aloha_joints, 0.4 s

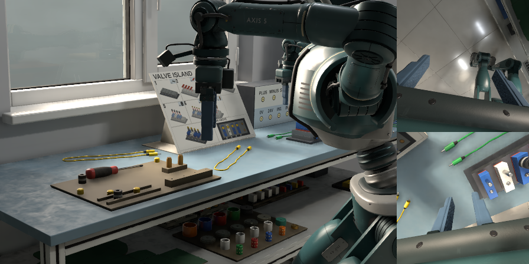R joints 89 127 -81 91 -90 98 19, 107 -682 155, 0 -1 -100, -82 -57 1, 32. L joints -5 115 20 115 118 -92 31, 347 370 259, 0 0 -100, 0 -100 0, 110. Torso joints 307. Base. Camera 287 1441 475, 7 -98 -21, -100 -8 1
[-0.090, 2.005, 0.355, 1.998, 2.068, -1.607, 0.536, 1.00, 1.548, 2.216, -1.407, 1.585, -1.567, 1.712, 0.334, 0.29, 0.307, 0.000, 0.000, 0.000]

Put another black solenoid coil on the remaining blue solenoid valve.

[-0.088, 2.008, 0.359, 1.994, 2.073, -1.612, 0.534, 1.00, 1.547, 2.099, -1.388, 1.853, -1.509, 1.727, 0.838, 0.29, 0.305, 0.000, 0.000, 0.000]
